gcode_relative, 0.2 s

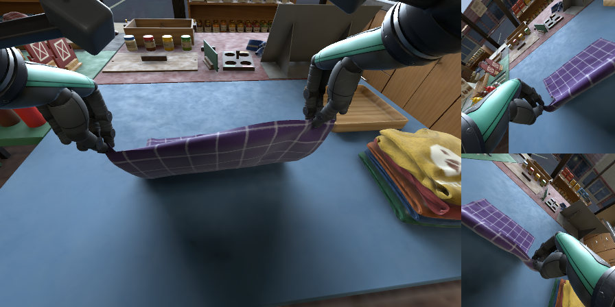R 437 -170 208, 2 0 -100, 99 10 2, 0, tips 14 43 122, 21 53 126, 4 53 125, -13 47 122, -28 49 110. L 427 150 183, 1 0 -100, -100 -6 -1, 0, tips 15 -46 121, 22 -57 125, 4 -53 123, -12 -52 122, -28 -53 109. Base. Head -6 30. Camera 205 -9 378, 70 -9 -71, -10 -99 3

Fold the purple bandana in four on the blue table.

T1 G91 G1 X-3.3 Y0.4 Z9.3 A0.1 B0.2 C-0.4 S0.1
T2 G91 G1 X-2.8 Y0.4 Z8.1 A-0.1 B0.4 C-0.3 S0.6
